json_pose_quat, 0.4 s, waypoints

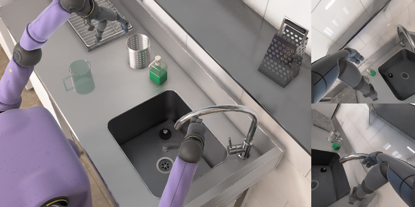R 587 -265 1232, 20 16 -97, 74 62 25, 83, tips 17 -11 104, 26 92 107, 7 92 107. L 498 101 1473, 0 0 -100, -100 0 0, 83, tips 17 11 104, 26 -92 107, 7 -92 107. Camera 124 -771 2372, 31 50 -81, 84 -55 -2
{"right": {"position": [0.587, -0.265, 1.232], "rotation": [0.056, 0.422, 0.898, 0.115], "gripper": 0.083, "thumb": [0.017, -0.011, 0.104], "index": [0.026, 0.092, 0.107], "middle": [0.007, 0.092, 0.107]}, "left": {"position": [0.498, 0.101, 1.473], "rotation": [0.001, 0.707, -0.707, -0.002], "gripper": 0.083, "thumb": [0.017, 0.011, 0.104], "index": [0.026, -0.092, 0.107], "middle": [0.007, -0.092, 0.107]}}

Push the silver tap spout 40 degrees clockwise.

{"right": {"position": [0.588, -0.262, 1.210], "rotation": [0.055, 0.422, 0.898, 0.116]}, "left": {"position": [0.497, 0.101, 1.474], "rotation": [0.000, 0.707, -0.707, -0.001]}}
